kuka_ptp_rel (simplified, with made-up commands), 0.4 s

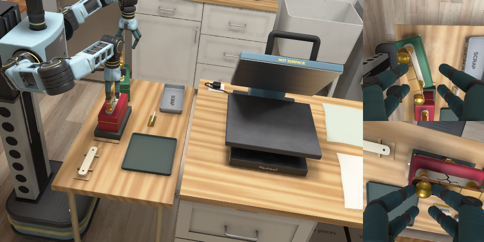R joints 118 38 -102 118 -68 85 154, 377 -91 208, 0 0 -100, -22 97 0, 20, tips 19 -18 130, 19 19 131, -19 15 129, -19 -15 129. L joints 112 74 -86 126 -70 106 55, 353 270 254, 0 0 -100, 100 0 0, 44, tips 19 30 131, 19 -30 131, -19 -30 131, -19 30 131. Torso joints 652. Base. Camera 736 -1334 1090, -4 79 -61, 99 12 9

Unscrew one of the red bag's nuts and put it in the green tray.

R: PTP_REL {A1 -2.18, A2 -0.94, A3 2.37, A4 -0.23, A5 -0.95, A6 1.19, A7 -18.38}
R: GRIP(3.1)
R: SET_thumb({thumb_x 0.0, thumb_y 7.9, thumb_z -2.9})
R: SET_index({index_x 0.0, index_y -10.7, index_z -5.9})
R: SET_middle({middle_x 0.0, middle_y -9.5, middle_z -4.5})
R: SET_ring({ring_x 0.0, ring_y 9.5, ring_z -4.5})
L: PTP_REL {A1 0.00, A2 0.05, A3 0.00, A4 0.02, A5 -0.01, A6 -0.01, A7 -0.03}
L: GRIP(43.8)
